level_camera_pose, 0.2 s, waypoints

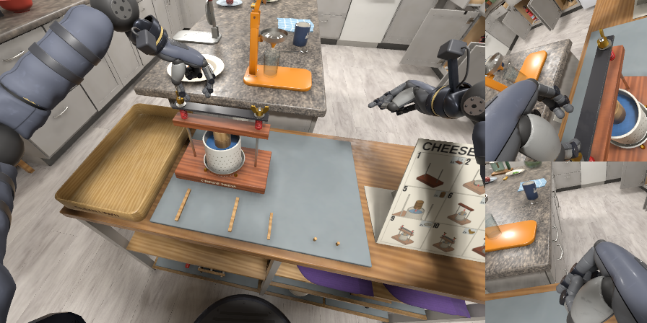R 341 329 459, -58 72 38, 55 0 83, 0, tips 21 44 80, 17 47 124, 6 43 75, -10 40 66, -22 39 60. L -120 304 472, 0 100 0, -87 0 -49, 37, tips 14 -23 124, 24 -75 125, 6 -75 125, -10 -41 66, -21 -40 59. Base. Head 2 51. Camera 597, 0 77 63, 100 0 0
R585582365442572538555500583000t500500500i500500500m500500500r500500500l500500500 L470576368500600500413500451037t500500500i500500500m500500500r500500500l500500500 B500500500 E500500

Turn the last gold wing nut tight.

Ri500501501 L466576366501600500415501448040t504503501i500501500l500500499
